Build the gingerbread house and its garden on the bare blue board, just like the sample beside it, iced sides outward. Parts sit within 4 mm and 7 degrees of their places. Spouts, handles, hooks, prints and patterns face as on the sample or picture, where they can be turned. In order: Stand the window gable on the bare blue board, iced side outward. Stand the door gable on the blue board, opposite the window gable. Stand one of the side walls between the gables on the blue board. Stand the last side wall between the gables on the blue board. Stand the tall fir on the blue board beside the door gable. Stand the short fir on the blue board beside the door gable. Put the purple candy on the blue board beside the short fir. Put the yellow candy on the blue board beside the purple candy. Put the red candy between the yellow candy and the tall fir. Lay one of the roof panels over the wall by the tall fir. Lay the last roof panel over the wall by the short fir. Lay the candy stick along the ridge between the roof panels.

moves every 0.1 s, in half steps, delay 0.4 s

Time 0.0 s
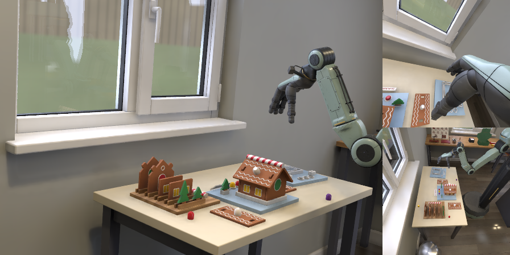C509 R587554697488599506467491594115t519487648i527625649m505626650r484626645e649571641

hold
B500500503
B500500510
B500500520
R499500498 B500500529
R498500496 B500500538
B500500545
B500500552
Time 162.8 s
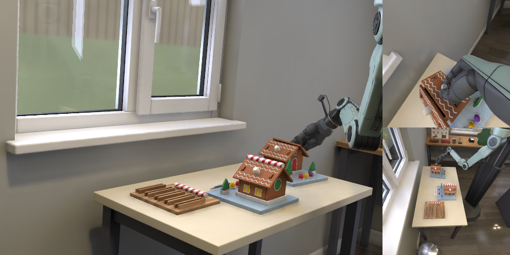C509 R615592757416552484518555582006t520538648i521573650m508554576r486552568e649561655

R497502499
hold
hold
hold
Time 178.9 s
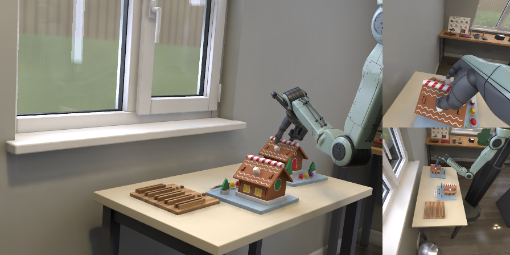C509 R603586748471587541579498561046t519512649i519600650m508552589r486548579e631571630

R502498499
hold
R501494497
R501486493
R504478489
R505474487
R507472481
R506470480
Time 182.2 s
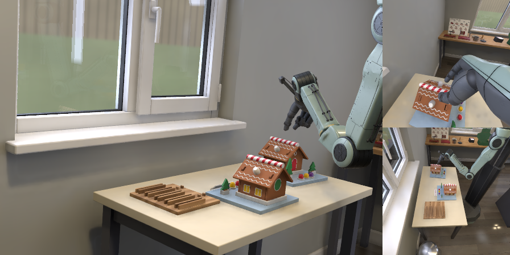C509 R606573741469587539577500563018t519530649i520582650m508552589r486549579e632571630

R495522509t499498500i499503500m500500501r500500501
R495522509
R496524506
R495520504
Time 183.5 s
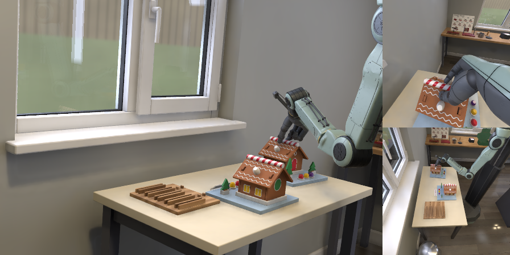C509 R603586748468586539577500564014t519533648i520579650m508552589r486548580e632571630

Rt500503500i501496500
Rt500503500i500501500
Rt500503500i499501500
Rt500503500
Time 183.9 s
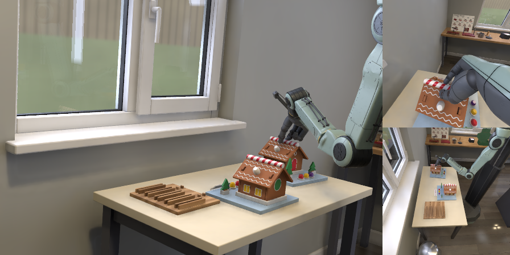C509 R603586748468586539577500564008t520537648i521575650m508552589r486548580e632571630

Rt500503500
Rt500503500
Rt500499500i500499500
Rt500502499i501495499m500500499r500500499
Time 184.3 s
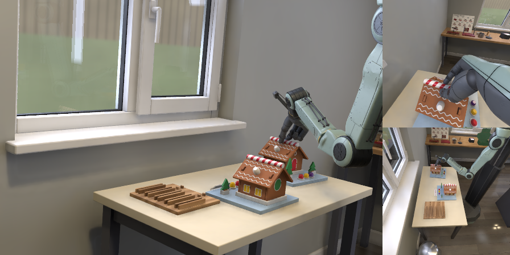C509 R603586748468586539577500564003t520541648i521575650m508552589r486548580e632571630

Rt500504498i501494498m500500496r500500496
Rt500503499i501495499
Rt500503499m500500496r500500496
Rm500500496r500500497
Rm500500496r500501497
Rt500504499m500500497r500501497
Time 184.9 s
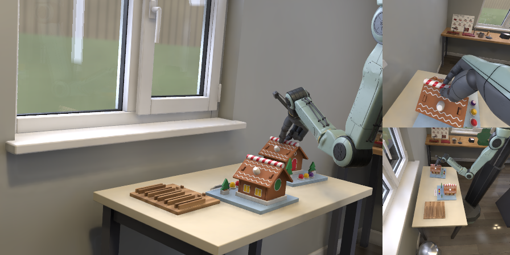C509 R603586748468586539577500564002t520542648i521573650m508552587r486549577e632571630

R502498499m500500497
R501498497i500495498r500501498
R503498496t500505499m500501498
R503500496r500501499
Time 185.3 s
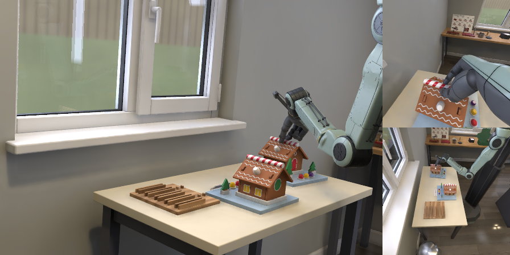C509 R603586748468586539577500564002t520542648i521573650m508553583r486549574e632571630

Rr500500499
R501500497m500500499r500500499
Ri501495499r500500499
R500500500t501506499m500500499r500501499
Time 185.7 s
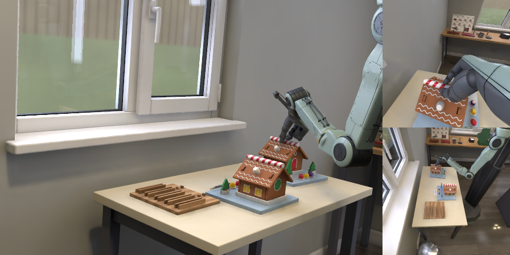C509 R603586748468586539577500564002t519542648i521573650m508553579r486550571e632571629

Ri501494499m500500499r500501499
Rm500500498
Rt501507498i501493498r500500499
Rt500503499i500496499m500500499
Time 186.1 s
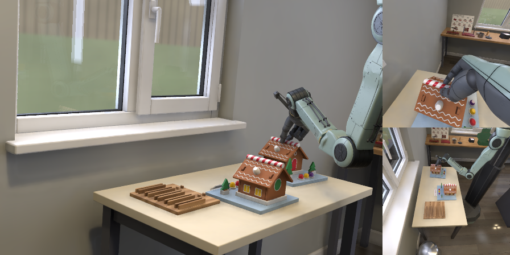C509 R603586747468586539577500564002t520542648i521573650m508554578r486550570e632571629

Rt500500499i500501500m500500501r500500501
Rt500499500r500500501
Ri500501500
Rt500499500i500501500
Rt500499500i500501500
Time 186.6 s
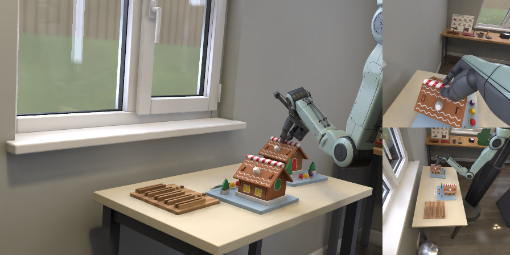C509 R603586747468586539577500564002t520542648i521574650m508554577r486551569e632571629

Rt500494500i499505500m500500501
Rt500490500i499508500m500498504r500498505
Rt500488500i499511500m500498505r500498507
Rt500488500i499511500m500500504r500498507
Rt500488500i499511500m499501507r500499505
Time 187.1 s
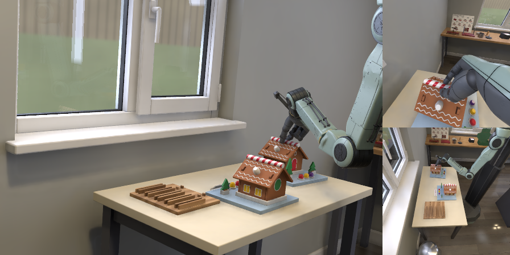C509 R603586747468586539577500564006t520539648i521576650m508554578r486551569e632571629

Rt500488500i500511500m499500507
Rt500488500i500511500m500500505r500500502
Rt500491500m500500502
hold
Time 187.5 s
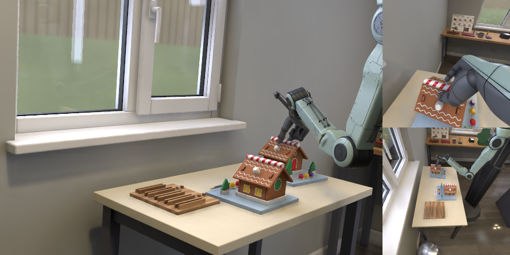C509 R603586747468586539577500564028t519525648i520590650m508552584r486549577e632571629

hold
hold
hold
hold
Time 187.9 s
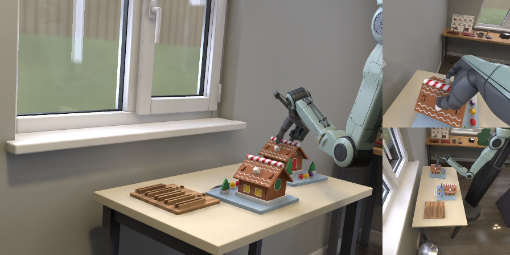C509 R603586747468586539577500564045t519512649i520601650m508552589r486549579e632571629

hold
R500498500
hold
R501492497
R504484494
R506476488
R506472486
R506470484
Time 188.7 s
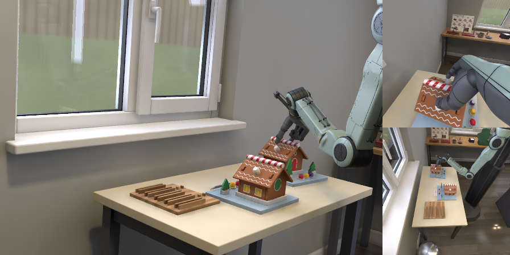C509 R603586747468586539577500564046t520512648i520601650m508552589r486549579e632571629

R505470482
R507464477
R510454466
R512446456
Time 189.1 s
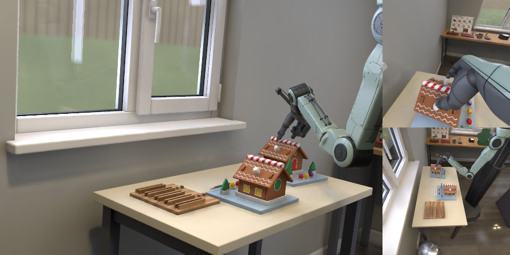C509 R604581745468586539577500564046t520512648i520601650m508552589r486549579e632571629

R514442451
R515446453
R512454461
R509466472
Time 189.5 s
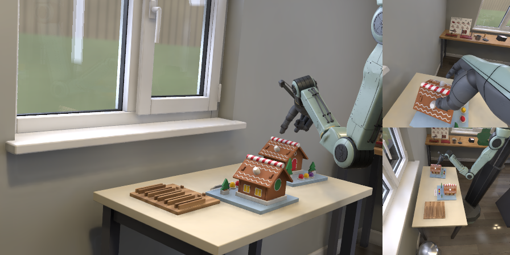C509 R606571738468586539577500564046t519512648i520601650m508552589r486549579e633572628

R504478480
R503488488
hold
hold
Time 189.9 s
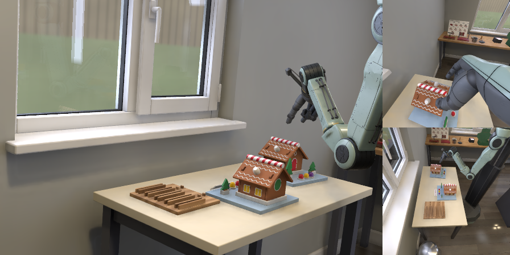C509 R609561730468586539577500564046t519512648i520601650m508552589r486549579e633572627

hold
hold
hold
hold
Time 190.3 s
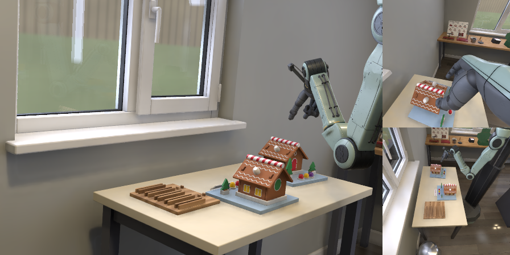C509 R610558727468586539577500564046t519512648i520601650m508552589r486549579e632572627

hold
hold
hold
hold
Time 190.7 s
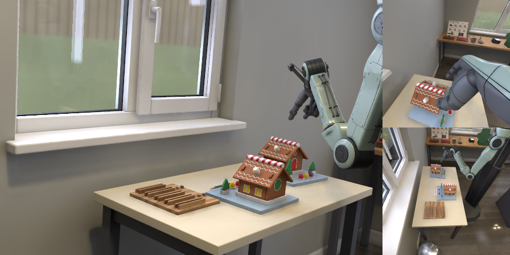C509 R610558727468586539577500564046t519512648i520601650m508552589r486549579e632572627

hold
hold
hold
hold
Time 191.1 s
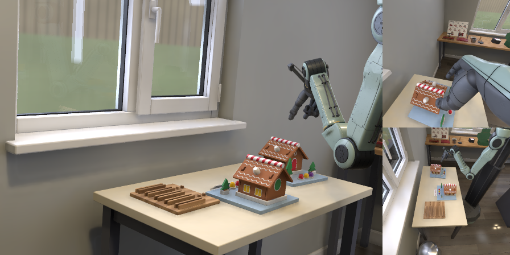C509 R610558727468586539577500564046t519512648i520601650m508552589r486549579e632572627

done
